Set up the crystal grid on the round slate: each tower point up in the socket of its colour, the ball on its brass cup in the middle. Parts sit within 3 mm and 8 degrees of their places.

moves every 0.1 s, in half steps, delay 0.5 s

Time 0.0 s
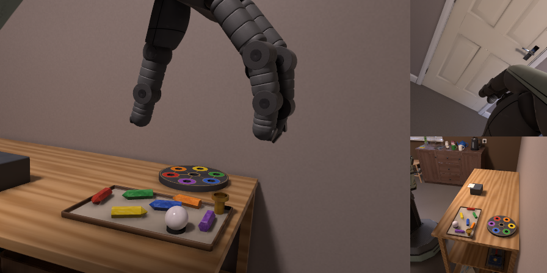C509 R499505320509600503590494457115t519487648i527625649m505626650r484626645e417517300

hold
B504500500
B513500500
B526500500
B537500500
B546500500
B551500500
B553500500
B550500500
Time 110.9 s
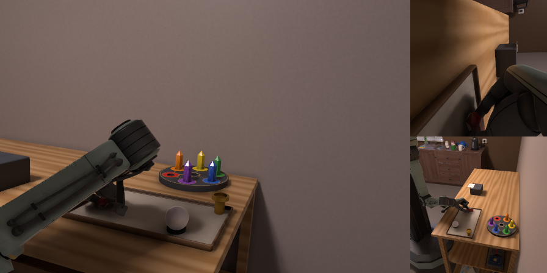C509 R445568417508569572401499512008t519537648i521575650m508552586r487549576e412559323

R500488500m500500496r500501497
R500474500t502515496i503484496r500501497
R500462497t501509498i502490498m500501497r500501497
R500462497t500507498i501492498r500501498
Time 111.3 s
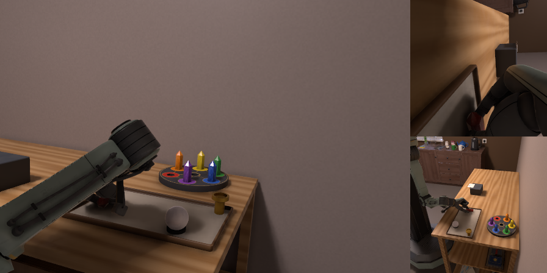C509 R445568417508569571401499512008t519537648i521575650m508553581r487549572e412559323

R500468497t501510497i501490497m500501499r500502499
R500480497t501512496i501488496
Rt501515496i502486496
Rt501517495i502485495
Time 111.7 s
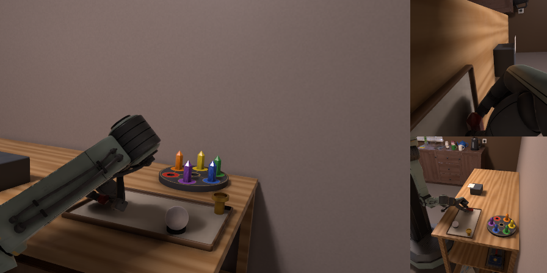C509 R445564417508570571401499513008t520537648i521575650m508553577r487550569e414558325

Rt501518495i503483495
R500498503
R504486507t501516495i503484495
R506474513500504500500t501515496i502485495
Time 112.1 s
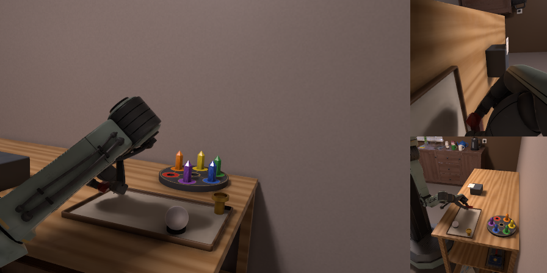C509 R445558416508570571401499513009t520536648i521575650m508554576r487552567e415558326

R509466522500516500500
R511464527501528499500t501514496i502486496
R510470526501534499500i502487496
R507478523503536500500t501514496
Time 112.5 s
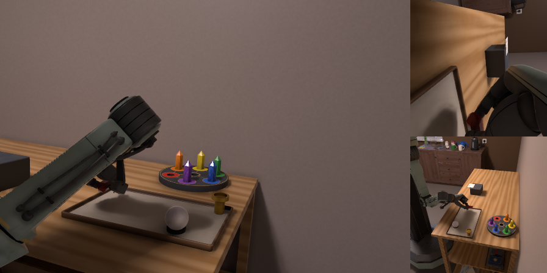C509 R445557417508570571401499513008t520537648i522574650m508554576r487552567e416557327

R507482520503536503500
R506486519503536506500
R506490519505536509500
R507490520507536510500
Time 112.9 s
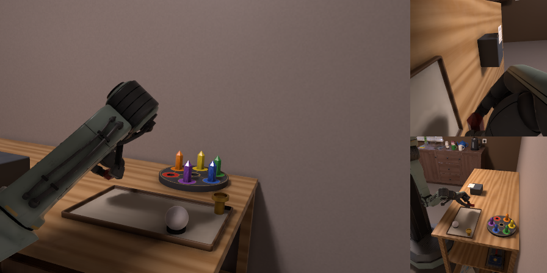C509 R448551421519570569404499527008t520537648i521574650m508554576r487552567e416557329

R507490520506534513500
R509490519508534515500
R510492520506532516500
R510492520508530517500
